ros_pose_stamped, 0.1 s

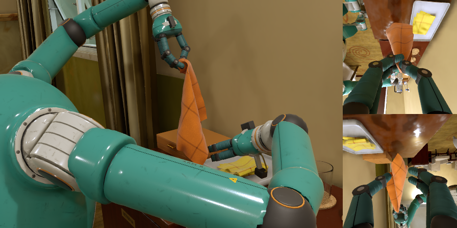R 484 -84 168, 0 91 -42, -100 0 0, 36, tips 0 -27 145, 12 26 146, -12 26 147. L 503 127 366, 8 -42 -90, 100 1 8, 0, tips 0 1 145, 12 1 145, -12 -5 147. Base. Camera -88 -822 520, 48 84 -26, 85 -52 -7
right_pose: {position: {x: 0.4841, y: -0.0841, z: 0.1684}, orientation: {x: -0.596, y: 0.595, z: 0.381, w: 0.381}}
right_gripper: {position: 0.0358}
right_thumb: {thumb_x: 0.0000, thumb_y: -0.0271, thumb_z: 0.1453}
right_index: {index_x: 0.0115, index_y: 0.0259, index_z: 0.1465}
right_middle: {middle_x: -0.0115, middle_y: 0.0257, middle_z: 0.1468}
left_pose: {position: {x: 0.5031, y: 0.1269, z: 0.3657}, orientation: {x: 0.693, y: 0.687, z: -0.125, w: 0.181}}
left_gripper: {position: 0.0000}
left_thumb: {thumb_x: 0.0000, thumb_y: 0.0009, thumb_z: 0.1448}
left_index: {index_x: 0.0115, index_y: 0.0008, index_z: 0.1446}
left_middle: {middle_x: -0.0115, middle_y: -0.0052, middle_z: 0.1470}
base: {forward: 0.0000, left: 0.0000, turn_left: 0.000}

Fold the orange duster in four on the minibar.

right_pose: {position: {x: 0.4841, y: -0.0838, z: 0.1685}, orientation: {x: -0.596, y: 0.595, z: 0.381, w: 0.381}}
right_gripper: {position: 0.0362}
right_thumb: {thumb_x: 0.0000, thumb_y: -0.0272, thumb_z: 0.1453}
right_index: {index_x: 0.0115, index_y: 0.0260, index_z: 0.1464}
right_middle: {middle_x: -0.0115, middle_y: 0.0264, middle_z: 0.1467}
left_pose: {position: {x: 0.5031, y: 0.1273, z: 0.3657}, orientation: {x: 0.693, y: 0.686, z: -0.125, w: 0.182}}
left_thumb: {thumb_x: 0.0000, thumb_y: -0.0276, thumb_z: 0.1242}
left_index: {index_x: 0.0115, index_y: 0.0195, index_z: 0.1326}
left_middle: {middle_x: -0.0115, middle_y: 0.0202, middle_z: 0.1321}
base: {forward: -0.0015, left: 0.0065, turn_left: 0.000}
